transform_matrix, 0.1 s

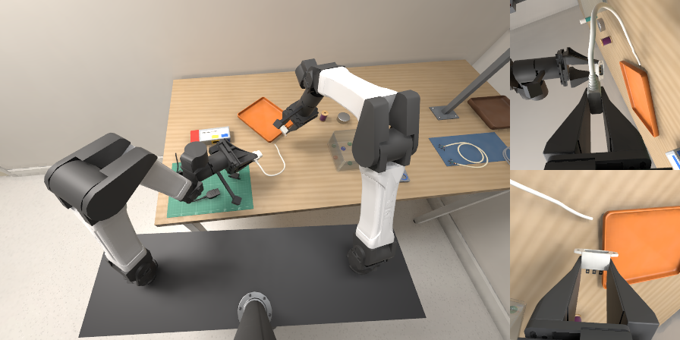R 511 -139 108, 22 14 -97, 80 55 26, 29. L 374 -15 129, 57 -80 -17, 8 26 -96, 13. Camera 19 -3 688, 48 -2 -87, -5 -100 0
right matrix: -0.566 0.795 0.217 0.511 0.824 0.548 0.141 -0.139 -0.006 0.259 -0.966 0.108; gripper: 0.029
left matrix: -0.815 0.084 0.573 0.374 -0.537 0.263 -0.802 -0.015 -0.218 -0.961 -0.169 0.129; gripper: 0.013

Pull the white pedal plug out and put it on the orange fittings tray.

right matrix: -0.568 0.794 0.217 0.512 0.823 0.551 0.140 -0.152 -0.008 0.258 -0.966 0.108; gripper: 0.019
left matrix: -0.793 0.085 0.603 0.386 -0.570 0.248 -0.784 -0.017 -0.216 -0.965 -0.148 0.145; gripper: 0.003
